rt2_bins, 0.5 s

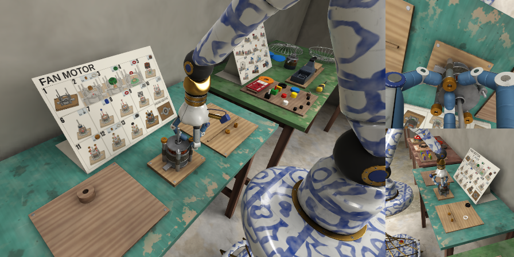R 436 103 91, 0 0 -100, -5 100 0, 27, tips 0 -22 133, 19 11 133, -19 11 133. Base. Camera 65 449 542, 58 -54 -62, -63 -77 8

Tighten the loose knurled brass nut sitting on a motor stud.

0 128 128 128 128 128 127 230 128 132 128 123 125 128 135 124 128 128 128 128
